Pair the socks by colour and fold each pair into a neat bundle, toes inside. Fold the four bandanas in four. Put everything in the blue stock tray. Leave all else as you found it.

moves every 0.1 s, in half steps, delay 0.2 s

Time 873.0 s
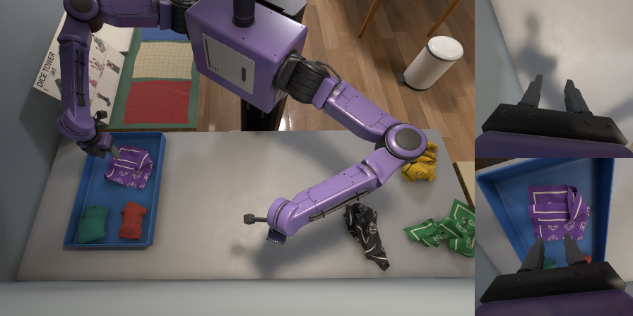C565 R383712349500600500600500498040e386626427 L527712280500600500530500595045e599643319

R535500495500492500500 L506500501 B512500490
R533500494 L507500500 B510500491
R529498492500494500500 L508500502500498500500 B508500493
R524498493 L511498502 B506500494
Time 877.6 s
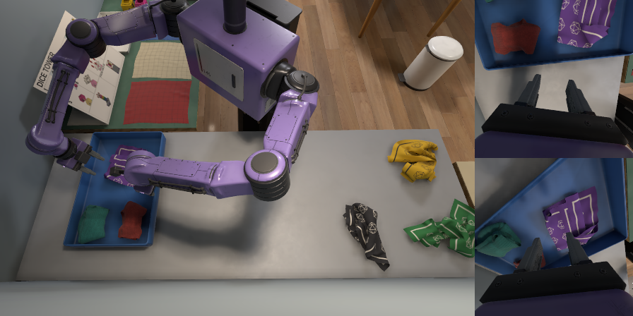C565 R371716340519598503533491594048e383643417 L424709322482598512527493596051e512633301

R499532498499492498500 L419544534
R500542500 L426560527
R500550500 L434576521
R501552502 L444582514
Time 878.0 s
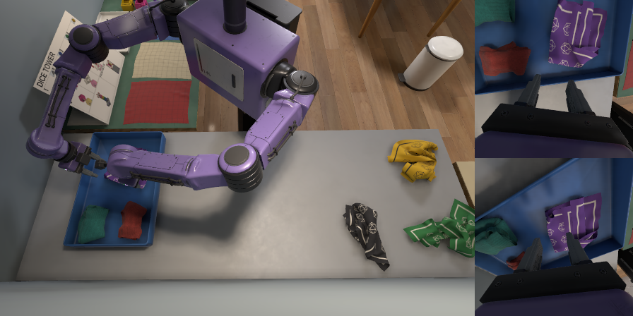C565 R370720340521598503525491597048e384646415 L410715329481597514527491596051e499640308

R500546500 L457576508
R500534500 L471556503
R500518500 L486532500
hold
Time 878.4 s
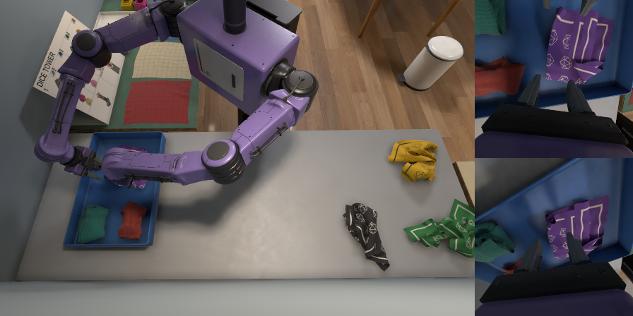C565 R370728340521598504525491597048e385649413 L401727332481597515527491596051e490649316

hold
hold
hold
R501508497 L501508497500500500497
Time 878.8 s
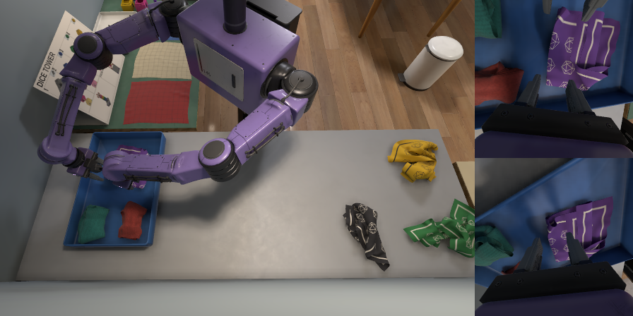C565 R370730340520598503525491597048e385650413 L400730332481597514527491596051e490650316

R503516493500500500496 L501516494500500500494
R506528491e509524484 L502528492
R506536488 L500536490
R506544491 L500546490
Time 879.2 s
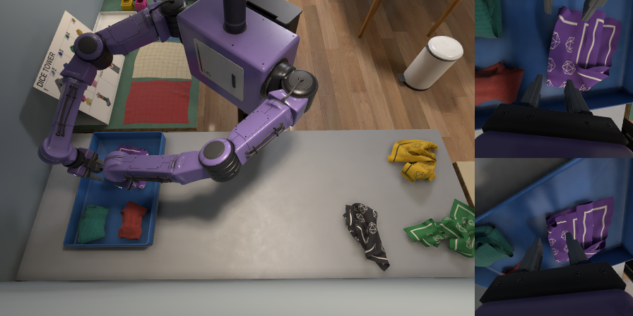C565 R370731339521598504525491597044e386651412 L400731331481597514527491596045e490651317

R504550492 L500550493
R502550496 L499550496
R502548499 L502546499
R500536500 L502536499
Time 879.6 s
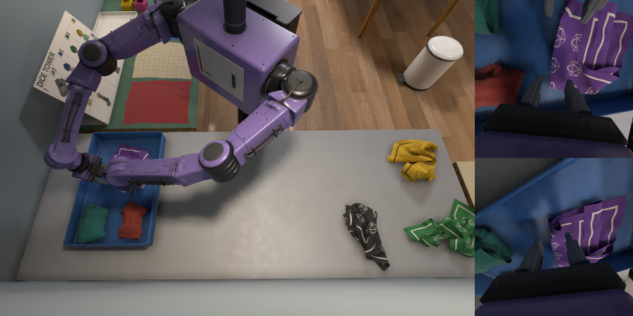C565 R371738338521598504525491597044e388656409 L400738330481597514527491596045e489656319

R500526500 L500524500
R500516500 L499516503
R500512500 L501512502
R500508500 L500508500
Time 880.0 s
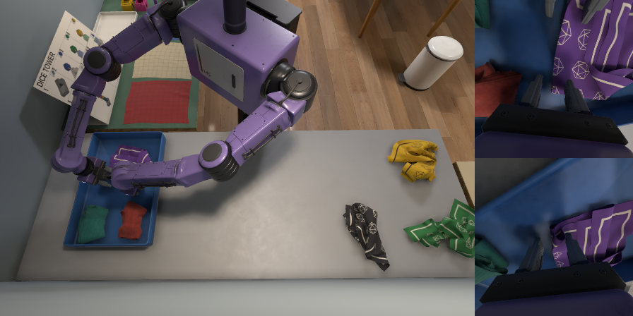C565 R371744338521598504525491597044e390659407 L400744330481597514527491596045e488659320

hold
hold
hold
R500506500
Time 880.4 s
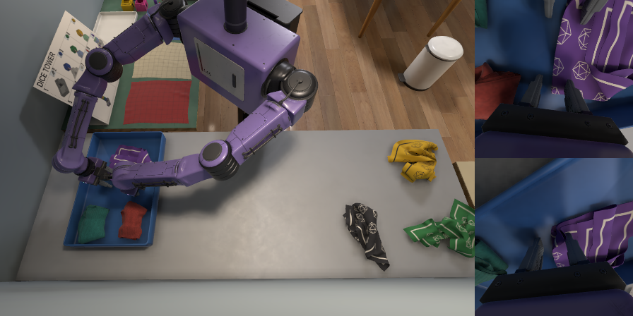C565 R371745338520598503525492597044e390659407 L400745330480597514527492596045e488660320

R501506502502500499493 L501506502500498500493
R501506504 L501506504
R502506506500500500494 L503506508502500499491
R501506509 L503506508
R502506510500500500494 L501508509500500500494
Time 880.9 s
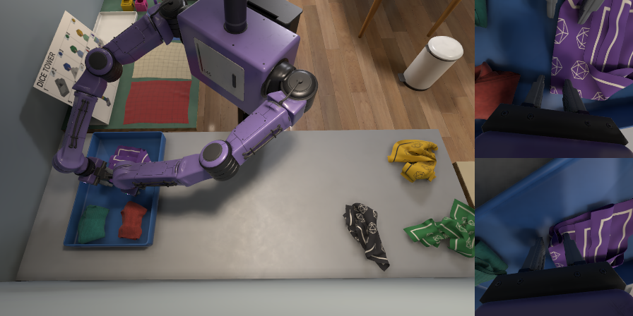C565 R371745338520598504525491596031e390659407 L400745330480597514527492596031e488660320

R502506510 L501508509
R502508510501500497493 L501508509500500500493
R502506510 L501508509
R502508510499500498494 L501508509500500500493
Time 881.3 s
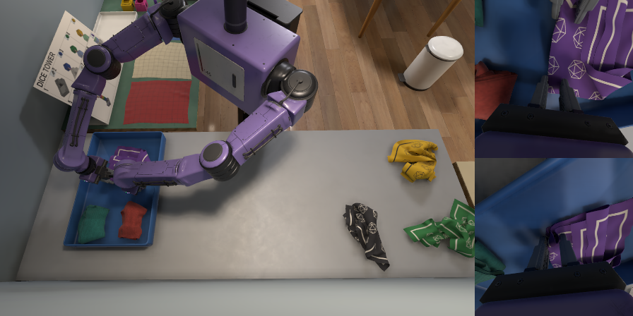C565 R372745339520598503525492596018e388658409 L401744332480597514527491596019e489659320

R502508510 L501508509
R501508512500500500495 L501508509499500498495
R501508512 L502508510
R501508512 L502510510
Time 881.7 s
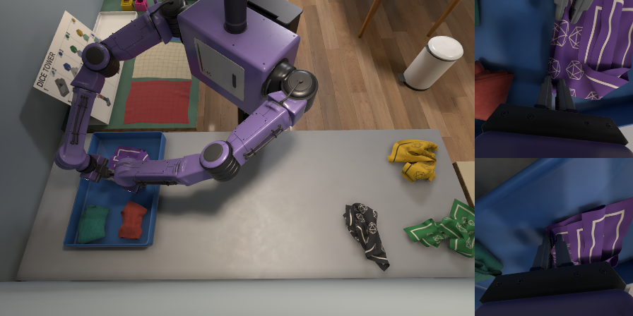C565 R372745341520598503525492597008e387657411 L401744333480597514527491596008e489659319

R501508512 L502510510
hold
R498508508 L502510506
hold
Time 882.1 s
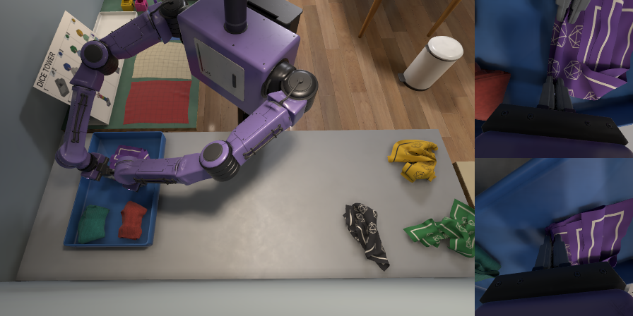C565 R373745342520598503525492597008e386657413 L401744334480597514527492596008e489659319

hold
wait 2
R498496504500500500500 L501498504498498501500
R499482506497500502500e487488524 L502484506497498502500
R497462507492498503500e479476536 L502462510493496505500
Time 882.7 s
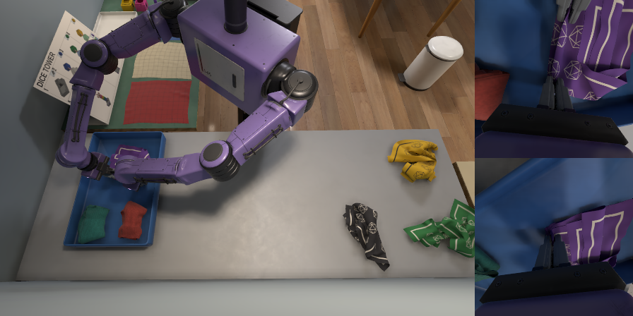C565 R373745342520598503525492597008e386656413 L401744334480597514527492596008e489658319

R498442508491498504495e475468549 L502442513491496508495
R501426512489496505500 L503428518490494510500
R502418513491496504500 L503422522492494510500
R501418516493494505500 L503418525494492509500
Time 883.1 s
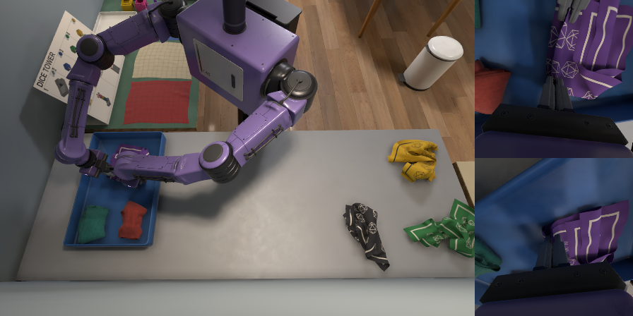C565 R372739344519598499524496597005e382652420 L401738336477597510525496597003e491652316

R499418520497494502500 L501418529498492508500
R500420524499492503500 L501418533500492510500
R501418529501492502500 L502420538501492509500
R501420533504490502500 L504420541501492509500
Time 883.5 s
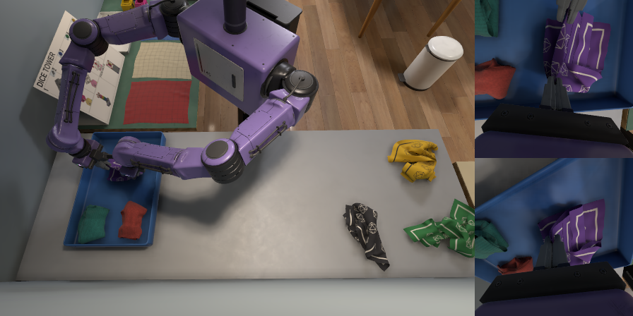C565 R372725346516599496521501598005e379644428 L401725340471596506521501598003e493643313

R501422536502490503500e493470539 L504422544503490508500
R500428539504490502500 L503426549503490508500
R501432540501490502500 L502432552503490508500
R501438543501488502500 L503438554501490509500
